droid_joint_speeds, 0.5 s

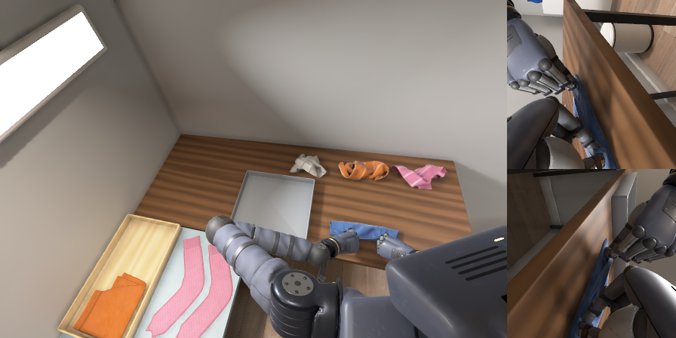R joints 39 50 -88 133 -6 -48 0, 392 -59 30, 73 -3 -68, 3 100 -1, 0, tips 16 39 123, 17 53 124, 7 45 63, -10 43 56, -22 42 51. L joints 56 53 -107 134 -15 -46 17, 391 78 30, 73 2 -68, -3 100 0, 0, tips 16 -40 123, 17 -53 124, 6 -45 63, -10 -43 56, -22 -42 51. Torso joints 669. Base. Camera -27 213 972, 58 24 -78, 21 -97 -14

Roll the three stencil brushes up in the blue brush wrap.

[-0.16, -0.01, -0.01, -0.03, -0.45, 0.01, 0.08, 1.00, 0.000, 0.000, 0.000, 0.000, 0.000, 0.000, 0.000, 0.000, 0.000, 0.000, 0.000, 0.000, 0.000, 0.000, 0.000, -0.19, -0.01, 0.03, -0.03, -0.41, -0.08, 0.03, 1.00, 0.000, 0.000, 0.000, 0.000, 0.000, 0.000, 0.000, 0.000, 0.000, 0.000, 0.000, 0.000, 0.000, 0.000, 0.000, 0.002, 0.000, 0.000, 0.000]
